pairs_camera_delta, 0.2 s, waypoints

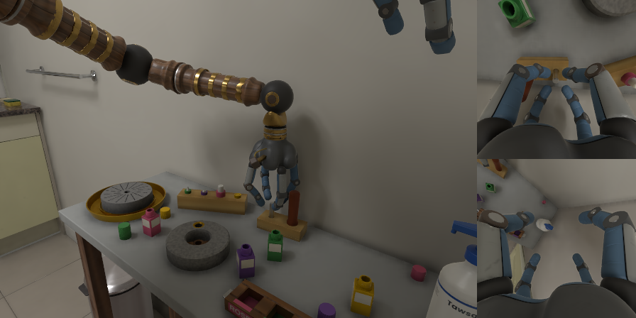R 261 -178 343, 42 73 54, 69 12 -71, 120, tips 0 -70 179, 70 0 179, 0 70 179, -70 0 179. L 93 113 810, 0 94 34, -97 8 -23, 39, tips 0 29 179, 29 0 179, 0 -29 179, -30 0 179. Camera 469, 1 -94 -34

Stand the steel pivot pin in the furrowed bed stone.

R: position x=+1 y=+0 z=+0 grip=-1 thumb thumb_x=+0 thumb_y=+0 thumb_z=+0 index index_x=+0 index_y=+0 index_z=+0 middle middle_x=+0 middle_y=+0 middle_z=+0 ring ring_x=+0 ring_y=+0 ring_z=+0 | L: position x=+1 y=+17 z=+6 rotation rx=-0.1 ry=+0.5 rz=+0.1 grip=-15 thumb thumb_x=+0 thumb_y=-8 thumb_z=+0 index index_x=-8 index_y=+0 index_z=+0 middle middle_x=+0 middle_y=+9 middle_z=+0 ring ring_x=+7 ring_y=+0 ring_z=+0
